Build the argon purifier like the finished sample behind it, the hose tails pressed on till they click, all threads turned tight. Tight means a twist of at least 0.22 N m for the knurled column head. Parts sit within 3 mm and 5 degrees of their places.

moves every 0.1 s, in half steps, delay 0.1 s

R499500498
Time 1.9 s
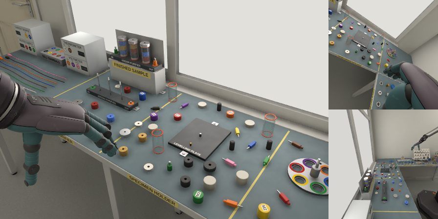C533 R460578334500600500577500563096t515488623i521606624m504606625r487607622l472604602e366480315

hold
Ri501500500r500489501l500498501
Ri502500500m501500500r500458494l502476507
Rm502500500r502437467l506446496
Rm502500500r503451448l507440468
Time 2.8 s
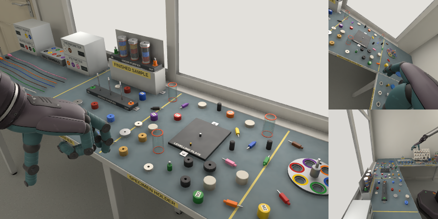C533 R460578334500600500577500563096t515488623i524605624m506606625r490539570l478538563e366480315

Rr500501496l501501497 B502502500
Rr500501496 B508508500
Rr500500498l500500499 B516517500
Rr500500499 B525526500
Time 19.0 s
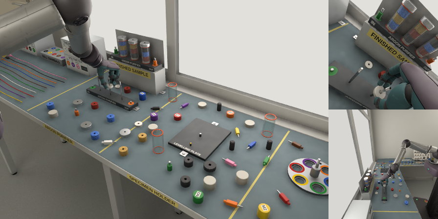C533 R435651528500600500561500579023t516526625i524564625m506564625r490542557l478542551e441546437

R498552497t500507498i500496499m500496498e506546510
R501532497t500502500i500499500m500499500
Rt500499500i500501500m500501500
R501506497t500497500i500504500m500503500
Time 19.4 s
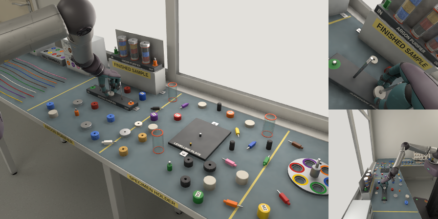C533 R435658528500600500561500579025t515525625i524565626m506565625r490542557l478542551e442551438

Rt500495500i500505500m500505500
Rt500493500i500508500m500509500r500498503l500499501
Rt500493500m500506500r500498506l501498505
Rt499494500l500499504
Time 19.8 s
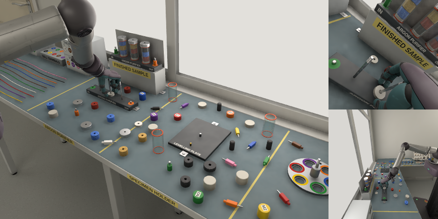C533 R435659528500600500561500579038t515519625i524571625m506573625r490540560l478540553e442552438

Rt499500500i499503500
R499490498t500502500i499503500r500500502l500500502
R499474498m500501500r500500502
R499446498r500500502
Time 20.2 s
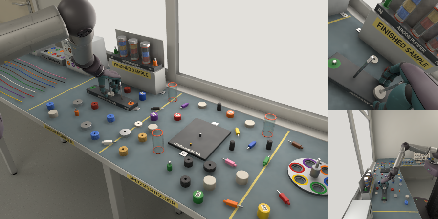C533 R435658528500600500561500579039t515519625i523574625m506573625r490540564l478540557e441551438

R499414498i501499500r500500502l500500502e492438482
R499390503e487424477
R502374512l501500501e482420480
R502390520500508500500l501500501
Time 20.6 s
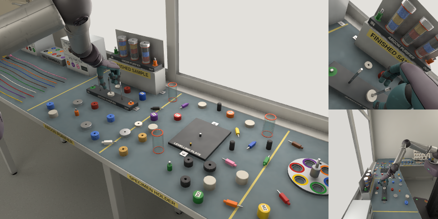C533 R435643529500600500561500579039t515520625i524574625m506574625r490540566l478540559e440540435

R504422523500522500500
R504460523500536500500l500499501
R503482526500544500500
R504494528500548500500
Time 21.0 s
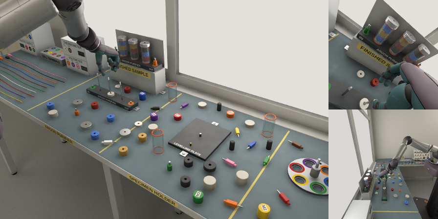C533 R436633533500600500573500569039t515520625i524574625m506574625r490540566l479539560e436535438

R505500529500550500500
R506504531500550500500
R505508534500548500500
R506512536500548500500
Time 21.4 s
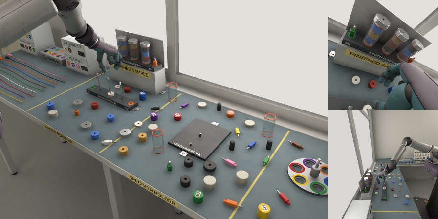C533 R437634538500600500588500547039t515520625i524574625m506574625r490540566l478539560e432538448

R506514536500548500500
R506514536500550500500
R505514534500550500500
R506516531502548499500
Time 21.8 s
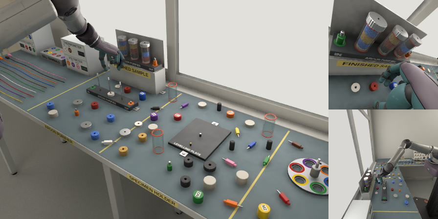C533 R438636544499600500598501522039t515520625i524574625m506574625r490540566l478539560e426544457

R505518529502548499500
R505522525501548497500
R504524523499548498500
R504538523500542500500
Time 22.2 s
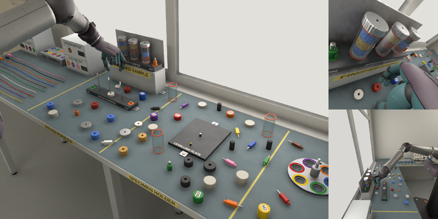C533 R439640549500600500600500495039t515520625i524574625m506574625r490540566l478539560e419553466

R504560528500530500500
R505576525
R503578517
R502560508
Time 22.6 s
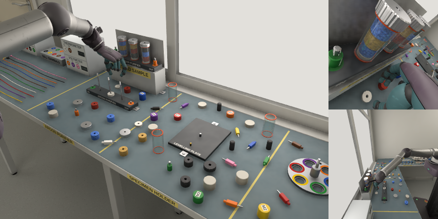C533 R440650553500600500598500482039t515520625i524574625m506574625r490540566l478539560e412565473

hold
hold
hold
hold
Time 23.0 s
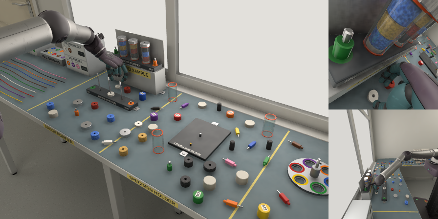C533 R440655554500600500598500482039t515520625i524574625m506574625r490540566l478539560e410568474

R498516497
R495532496
R495548496
R495548496
R498536497
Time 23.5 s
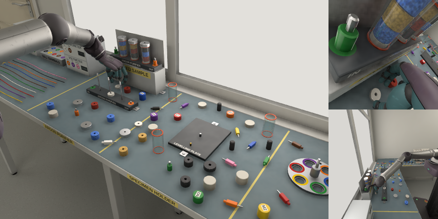C533 R439660554500600500598500482039t515520625i524574625m506574625r490540566l478539560e409573475

Rt500506500i500495500m500495500
hold
R498502497t500506500i500495500m500495500
Rt500505500i500495500m500495500
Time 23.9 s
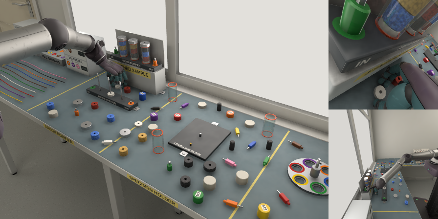C533 R439663554500600500598500482030t515524625i524569625m506569625r490540566l478539560e408575475

Rt500505500i500495500m500495500
Rt500506499i500495500m500495500
Rt500504499i499499500m500499500
Rt500508498i499498499m500498499r500501499l501500499
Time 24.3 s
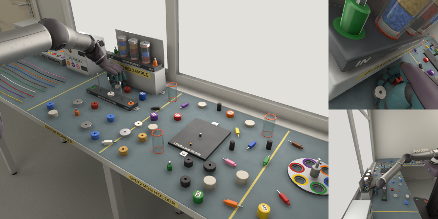C533 R439663554500600500598500482025t515525625i524565626m506566626r490540566l478539560e408575475

Rt501511497i499497498m500497498r500500497l501500497
Rt501510498i500497499
Rt501510498i500496500m500496499r500500497l501500497
Rr500500497l501500497
Ri499496499r500500497
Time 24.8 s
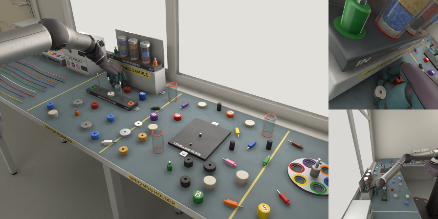C533 R439663554500600500598500482024t515527624i524565626m506566625r490540562l479539556e408575475

R501492497r500500497l500500498
R501472497
R501440497r500501498l500501498
R500402496t500507499i500497500m500497499l500501499
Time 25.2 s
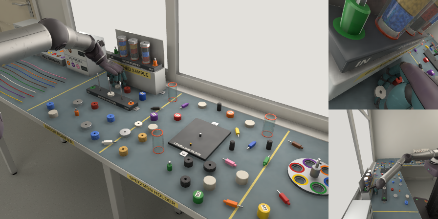C533 R439663554500600500598500482024t515527625i524565625m506566626r490540559l479539554e408574475

R497374495r500502499
R492358490i499497499l500501500
R485368485500494500500r499501500
R479394479500482500500
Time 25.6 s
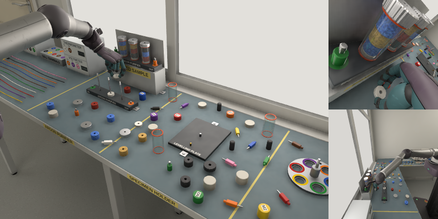C533 R439643553500600500598500482024t515527625i524565626m506566626r490542558l479540553e413558472

R474426473500468500500
R470450471500456500500e544436451
R468464467498450501500
R465474467500448500500
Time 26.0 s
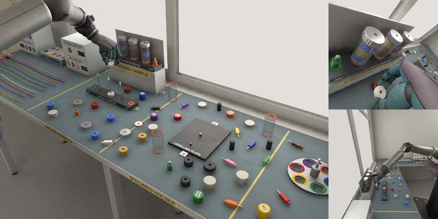C533 R435631550500600500600500499024t515527625i523565625m506566626r490542558l478541553e420546464

R463478466500448500500
R460482465500448500500
R462484464500448500500
R463490466499448503500
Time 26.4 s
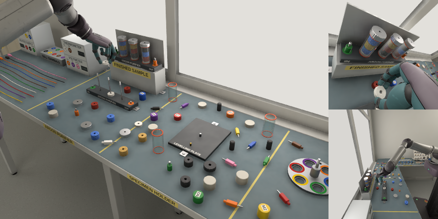C533 R429628545501600500596499527024t515527625i523565625m506566626r490542558l478541553e425538456

R466500468501450502500
R467512470501454502500
R472526474500466500500
R479540479500478500500
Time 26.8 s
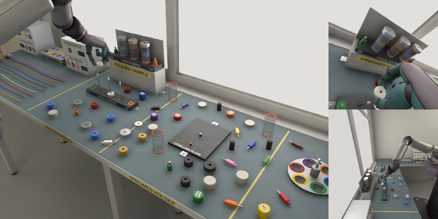C533 R424628541500600500585500552024t515527625i523565625m506566626r490542558l478541553e428534450

R488540486
R493528492
hold
hold
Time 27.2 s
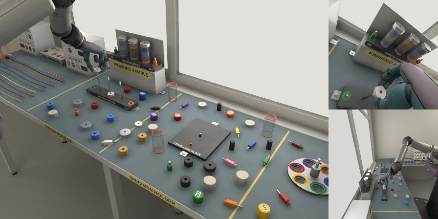C533 R422634539500600500582500558024t515527625i523565625m506566626r490542558l478541553e429536450

hold
hold
R501500497
R499504498
R497508499
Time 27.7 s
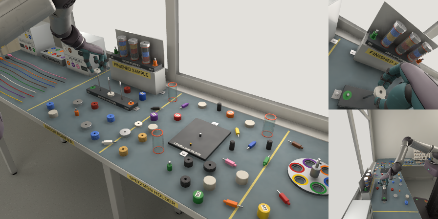C533 R422635539500600500582500558024t515527625i523565625m506566626r490542558l478541553e429537450

R497510499
R499512498
R499512498
R499512498
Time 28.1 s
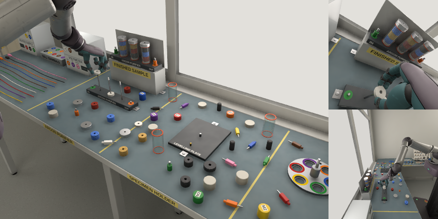C533 R421637539500600500582500558024t515527625i523565625m506566626r490542558l478541553e429538451

R499512498
hold
R501506497
hold
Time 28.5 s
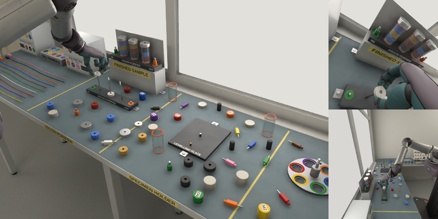C533 R421639539500600500582500558024t515527625i523565625m506566626r490542558l478541553e429539452

hold
hold
hold
R500512496
R500528496e505526509
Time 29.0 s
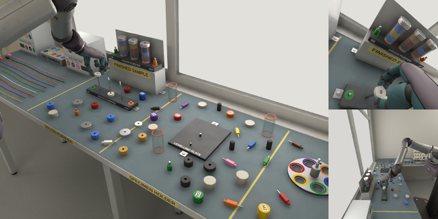C533 R421639539500600500582500558024t515527625i523565625m506566626r490542558l478541553e429539452

R501550497
R501566497
R499576498
R499576498
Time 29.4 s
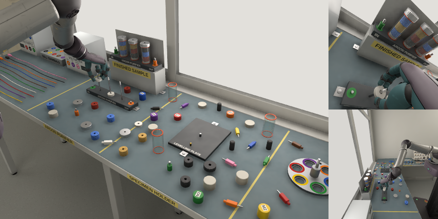C533 R421648539500600500582500558024t515527625i523565625m506566626r490542558l478541553e430546454

R499566498
R498550497t501505499i500498500r500500501l500500501
R500532496t500502500i500499500m500499500r500500501l500500501
Rt500499500i500501500m500501500r500500499l500500499
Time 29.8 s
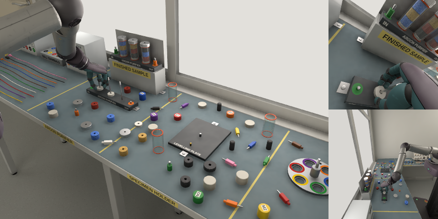C533 R421658539500600500582500558025t515526625i524566626m506566626r490542559l478541554e429551457

R501506497t500497500i500503500m500503500r500500499l500500499
Rt500495500i500505500m500505500
Rt500493500i500507500m500507500r500499503l501499502
Rt500493500i500505500m500505500r500498503l501499504
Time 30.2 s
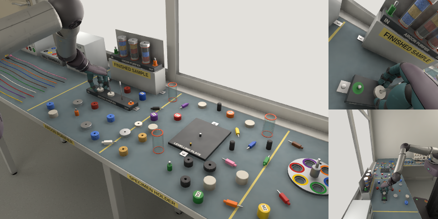C533 R422658539500600500582500558033t515523625i524571626m506571626r490541559l478540553e429552457

Rt500494499r500499506
Rl500500503
R498490497t500499500m500501500r500501503
R498472497t500502500r500500502l500500502
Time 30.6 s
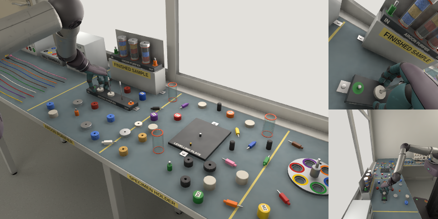C533 R421659539500600500582500558041t515517624i524574626m506574625r490540564l478540557e429552457

R499442498e505468484
R500406500t500502500m500499500r500500501e504444475
R505382493500502500500e506430465
R514368481l501499501e508418452
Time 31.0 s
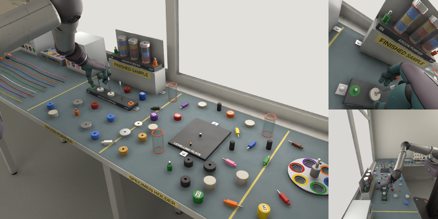C533 R421647539500600500582500558039t515520624i524574626m506573625r490540566l478540559e430545454

R530386456500506500500
R555422426500514500500
R574464402500520500500
R585494389500524500500
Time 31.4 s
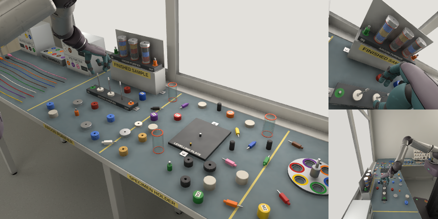C533 R427633532500600500584500554039t515520624i524574626m506573625r490540566l479539560e431535446

R589508384500524500500e534478417
R591514383500522500500
R590516381498522501500
R591516381500522500500
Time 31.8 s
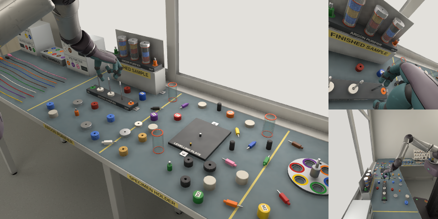C533 R441634515500600500590500543039t515520624i524574626m506573625r490540566l479539560e436530433

R590516381500524500500e522488417
R590516381500524500500e521492418
R591520383500524500500e520498420
R589524384500524500500e517502424
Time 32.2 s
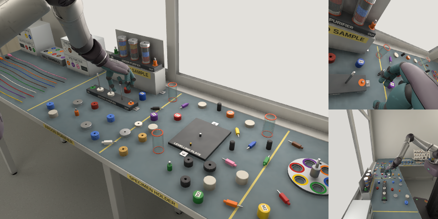C533 R455637496500600500595500531039t515520624i524574626m506573625r490540566l479539560e440528420

R580542394500522500500e519518439
R567570410500518500500e526542456
R547584437e528556480
R529586461e528564496
